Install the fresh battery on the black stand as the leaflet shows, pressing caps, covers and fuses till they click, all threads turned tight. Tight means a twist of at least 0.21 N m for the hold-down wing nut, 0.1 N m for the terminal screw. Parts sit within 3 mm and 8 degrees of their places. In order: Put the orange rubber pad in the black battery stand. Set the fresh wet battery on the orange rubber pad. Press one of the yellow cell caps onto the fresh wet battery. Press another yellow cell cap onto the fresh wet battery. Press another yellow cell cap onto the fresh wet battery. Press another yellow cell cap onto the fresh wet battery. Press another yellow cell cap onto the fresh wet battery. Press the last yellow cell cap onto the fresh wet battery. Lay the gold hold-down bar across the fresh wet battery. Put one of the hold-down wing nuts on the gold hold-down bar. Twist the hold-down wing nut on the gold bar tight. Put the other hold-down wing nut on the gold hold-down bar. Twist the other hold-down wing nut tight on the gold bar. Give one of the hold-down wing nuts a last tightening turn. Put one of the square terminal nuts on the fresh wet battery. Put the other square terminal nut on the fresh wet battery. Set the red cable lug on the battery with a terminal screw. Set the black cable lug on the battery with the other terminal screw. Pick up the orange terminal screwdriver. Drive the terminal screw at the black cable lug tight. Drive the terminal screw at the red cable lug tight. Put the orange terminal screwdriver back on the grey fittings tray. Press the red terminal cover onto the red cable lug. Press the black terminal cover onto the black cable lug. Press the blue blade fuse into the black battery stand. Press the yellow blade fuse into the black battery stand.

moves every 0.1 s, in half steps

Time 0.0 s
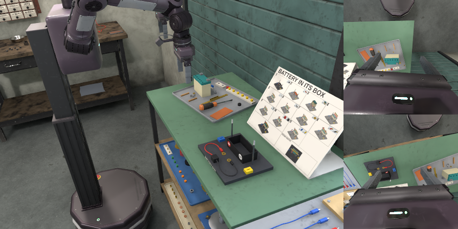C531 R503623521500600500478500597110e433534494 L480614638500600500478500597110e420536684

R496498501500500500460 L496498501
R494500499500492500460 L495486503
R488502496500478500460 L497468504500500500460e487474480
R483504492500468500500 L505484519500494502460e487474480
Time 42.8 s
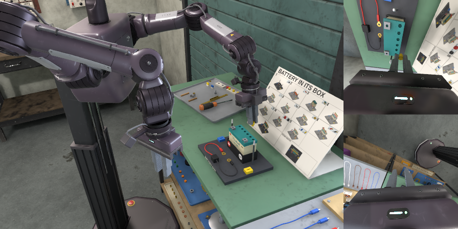C531 R483633395500600501425500566020e413535404 L565662485508598481592500538012e519575558

L492520454498512500500
L496530483
L498520500500502500500
L497506506
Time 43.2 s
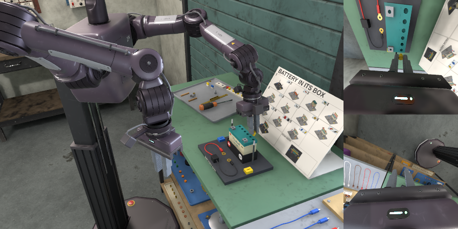C531 R484633395500600501425500566020e413535404 L565667478506598480594500533012e518578551

hold
hold
hold
L498498502
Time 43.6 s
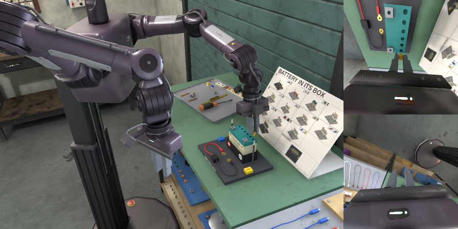C531 R483633395500600501425500566020e412535404 L565667478506598481595500532012e518578551

L497506504
L497522506
L497528506
L498524502498500498500
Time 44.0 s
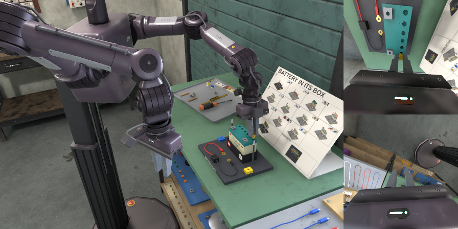C531 R483633395500600501425500566020e413535404 L564671478506598481595501532012e518581550

L498520502
L497522504
L498526502
L495526503
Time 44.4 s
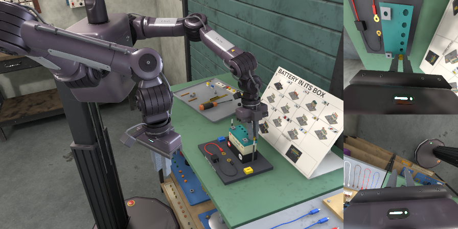C531 R483633396500600500425500566020e413535404 L565674478507598480595500533012e518583550

L495530503
L495532503502500502500
hold
hold
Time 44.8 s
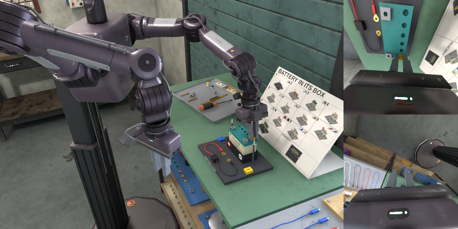C531 R483633396500600500425500566020e413535404 L565674478508598479594499533012e518583550

L495520503
L495512503
L495504503
L495496503
